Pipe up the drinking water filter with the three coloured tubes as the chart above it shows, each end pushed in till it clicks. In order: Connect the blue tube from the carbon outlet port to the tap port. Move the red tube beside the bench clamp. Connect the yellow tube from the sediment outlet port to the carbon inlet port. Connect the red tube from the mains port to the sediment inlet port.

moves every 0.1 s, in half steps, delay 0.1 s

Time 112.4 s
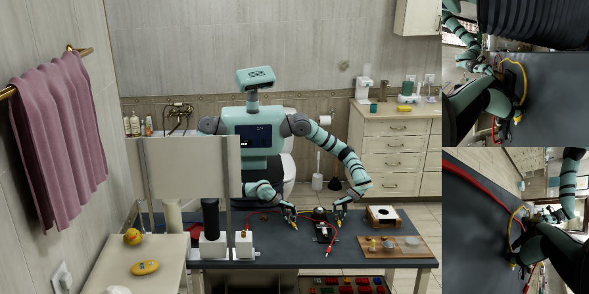C524 R569768627521580444594500534000t513530605i513550605m505537562e472736669 L624768628485584448596500472000t513470605i513452606m506464562e654725713

Rt500501500i500498500 Lt500493498i501508497m500500499
Rt500507498i501493498 Lt501487496i502512495m500500497
Rt501512496i502488496m500500497
Rt501514495i502486495 Lt500488497i501508497m500500497
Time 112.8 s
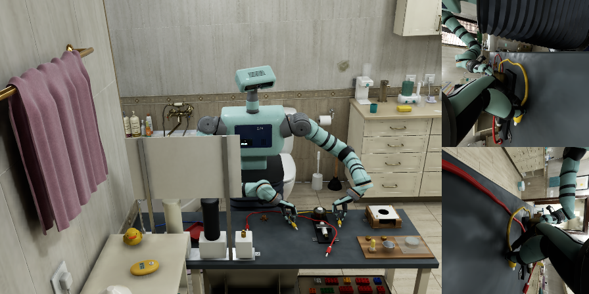C524 R569768627521580444594500534000t513532605i513548606m505537562e472736669 L624768628485584448596500472000t513471605i514456606m506464560e654725713

Rt501514495 Lt500490498i501507498m500500497
R498494502m500500497 L498496500
R496480504 L496480502m500500498
R496466504m500500497 L494462501t501490497m500499498
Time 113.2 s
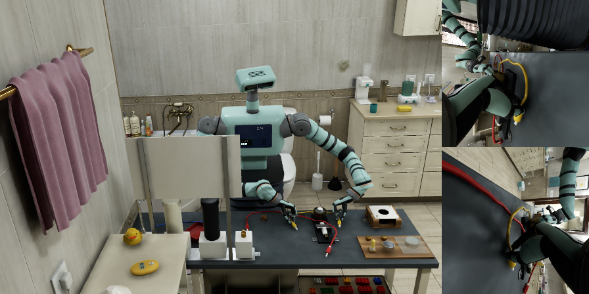C524 R569767627521580444594500534000t513532605i513547606m506537558e472736669 L624767628485584448596500472000t513470605i514455606m506464557e654725713

R498458504m500500497 L496454502i502509497
R498460504 L500458502
R498474502 L500474502
Rm500500498
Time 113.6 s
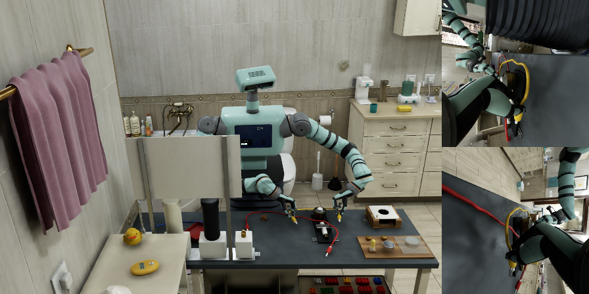C524 R569759628521580444594500534000t513532605i513547606m506537555e471734666 L624759628485584448596500472000t513469605i514453606m506463556e657720713

R500496502 L498494502
hold
R498496502
hold
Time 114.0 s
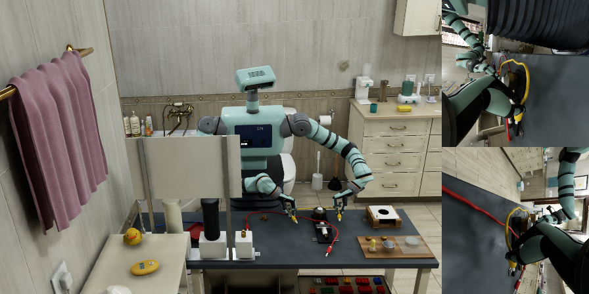C524 R569759627521580444594500534000t513532605i513547606m506537553e471733666 L624759628485584448596500472000t513469605i514453606m506463556e657720713

hold
R489486505 L493486505
R477474510502502502500 L487472507502500500500
R462454514502504504500 L477452512502498498500
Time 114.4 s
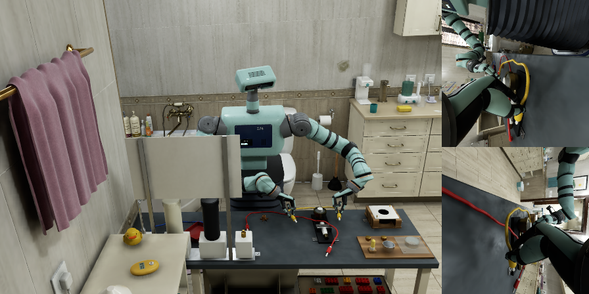C524 R567757628520581444594501534000t513532605i513547606m506537553e469733666 L623756628485584449596500472000t513469605i514453606m506463556e658719713

R450434519502504504500t501515495i502486495m500501499e467484490 L468434515502498498500
R437418523503506506500 L464418520504498500500t500491497i501511496
R427408524503508506500 L457410522504498500500t500490497i501512496m500500499
R423410522503508506500 L452412519506498501500
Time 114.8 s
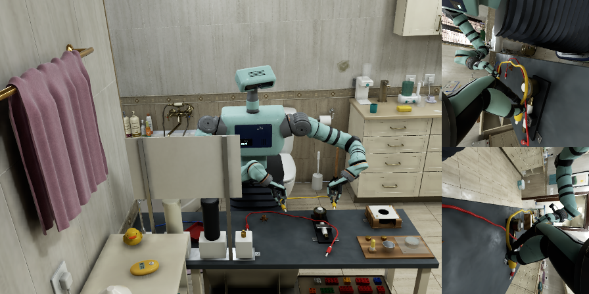C524 R553740633514582445595504530000t513532605i513547606m506538553e459727662 L615740632487586450597500474000t513469605i514453606m506463555e663709714

R420420518505506509500 L444422512506498501500
R411438507505506509500 L429440503504500500500m500500501e507470456
R402458498505508509500e423458504 L414458495504500498500e500480440
R393480489505508509500e417472523 L397478485504498498500e491492419
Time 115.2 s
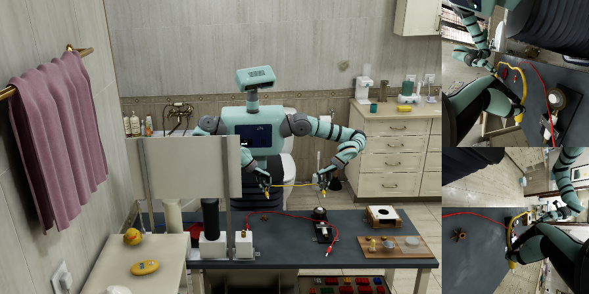C524 R534727634507584446597508525000t513532605i513547606m506538553e444717660 L600727633489588454597499475000t513469605i514454606m506463556e665700705

R385494482505508507500e411478539 L384492478504498500500m500500501e476510401
R384500478505506507500e412478549 L378500475504498502500e459526391
R384502478505506509500e420476554 L378502475504498502500e444534387
R384504478503508508500 L378500475504500500500e429536388
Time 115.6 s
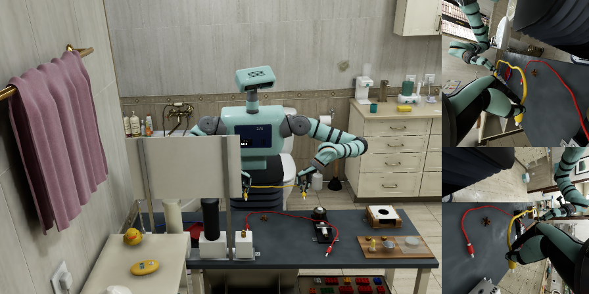C524 R509727630500586449597512520000t512532605i513547606m506538553e425712670 L575727627490590457597500477000t513469605i514454606m506463556e657704682

R386504478503508506500 L378502475502500500500e417534393
R386504478505508507500 L378502475502498500500e408530402
R386504478505508507500 L378502475504498500500e401524409
R384502478503508508500 L376502475504498500500e394518418
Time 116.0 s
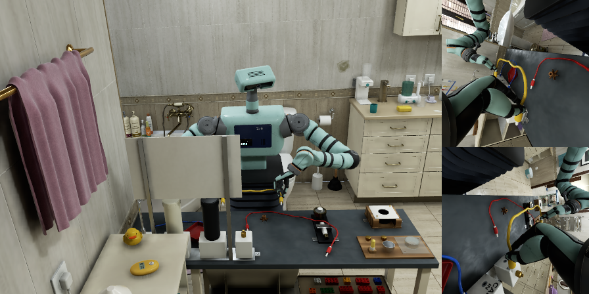C524 R484729624493588452598516515000t512532605i513547606m506538553e412707684 L549729621491591460598500478000t513469605i514454606m506463556e637710660

R386504478503508508500 L376502475502498500500e389512430
R388506478505508507500 L378504475502498500500e386508442
R391508480505508507500 L380508477502498500500e384506453
R399518481503508506500 L384518480502498500500e387508468
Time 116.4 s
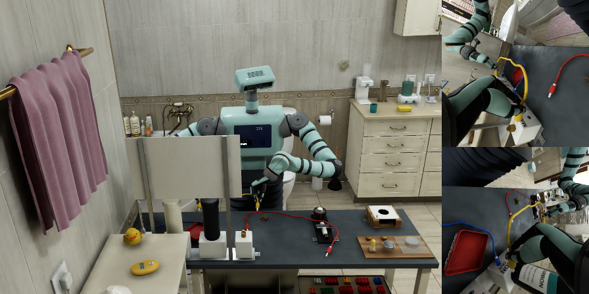C524 R458731619487589456598520510000t512532605i513547606m506538553e405702694 L522730615493593463598500480000t513469605i514454606m506463556e613712646

R411530483503506506500 L387530482e391512482
R425544486501504506500 L395546487500500500500e396518495
R439556487502504504500 L401558489500500500500
R451562489502504504500 L414564491500500502500
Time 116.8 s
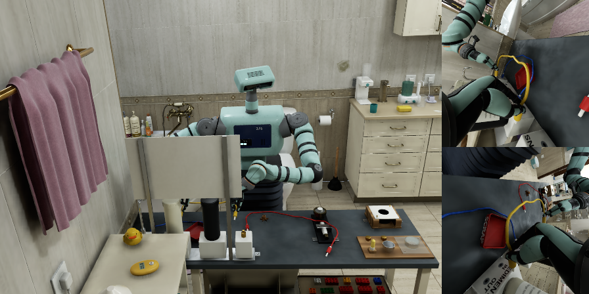C524 R440741616483589458597522507000t512532605i513547606m506538553e405705698 L499741612494593465598499481000t513469605i514454606m506463556e590714644

R461564490 L430564493
R477558491500502504500 L454560493
R490548495 L474550495
R498532498 L488534497
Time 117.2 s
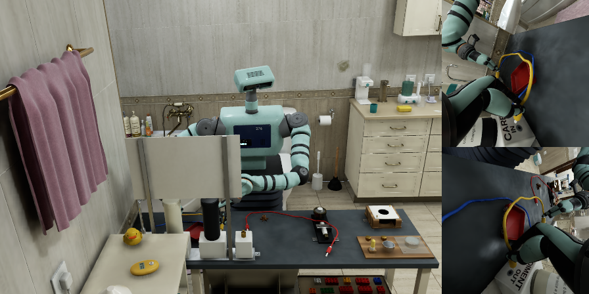C524 R434754613481589459597523506000t512532605i513547606m506538553e407711698 L487754609493593465598500481000t513469605i514454606m506463556e579718648

R502518498t501513495i502487495 L498520500500498500500
R504508498t501512496i502489496 L502508502
Rt501508498i501492498
R502496502m500500501 Lt501491498i502510497m500500499
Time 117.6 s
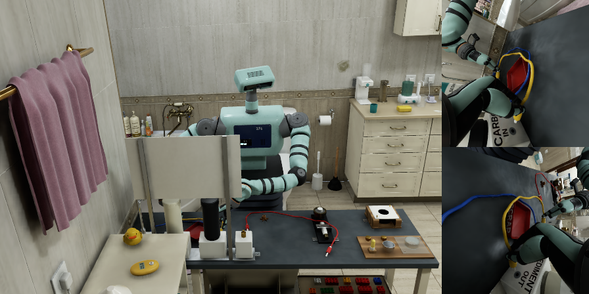C524 R433757613481589459597524506000t512532605i513548606m506538553e408713698 L487757609494594465598500482000t513469605i514454606m506463556e578719649

Rm500499502
Rt501510497
Lt500491497
R504496502 L504498502i501511496
